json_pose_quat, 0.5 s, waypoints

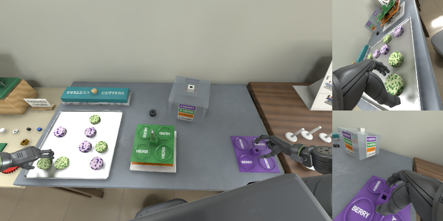R 260 -466 58, 12 46 -88, 97 -26 0, 53, tips 13 6 105, 20 72 105, 5 72 106, -8 33 56, -18 33 50. L 437 445 32, 13 6 -99, -42 91 0, 62, tips 13 -2 104, 20 -76 105, 5 -78 105, -8 -34 55, -17 -33 50. Base. Camera 123 -18 655, 58 -14 -80, -24 -97 0
{"right": {"position": [0.260, -0.466, 0.058], "rotation": [0.150, -0.771, -0.589, -0.192], "gripper": 0.053, "thumb": [0.013, 0.006, 0.105], "index": [0.020, 0.072, 0.105], "middle": [0.005, 0.072, 0.106], "ring": [-0.008, 0.033, 0.056], "little": [-0.018, 0.033, 0.050]}, "left": {"position": [0.437, 0.445, 0.032], "rotation": [0.069, -0.216, 0.974, 0.014], "gripper": 0.062, "thumb": [0.013, -0.002, 0.104], "index": [0.020, -0.076, 0.105], "middle": [0.005, -0.078, 0.105], "ring": [-0.008, -0.034, 0.055], "little": [-0.017, -0.033, 0.050]}, "base": [0.000, 0.000, 0.000]}

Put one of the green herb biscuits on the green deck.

{"right": {"position": [0.259, -0.467, 0.058], "index": [0.020, 0.072, 0.106], "middle": [0.005, 0.071, 0.106], "ring": [-0.008, 0.034, 0.055], "little": [-0.017, 0.032, 0.049]}, "left": {"position": [0.437, 0.445, 0.022], "gripper": 0.044, "thumb": [0.013, -0.010, 0.105], "index": [0.020, -0.067, 0.105], "middle": [0.005, -0.068, 0.105], "little": [-0.018, -0.034, 0.050]}}
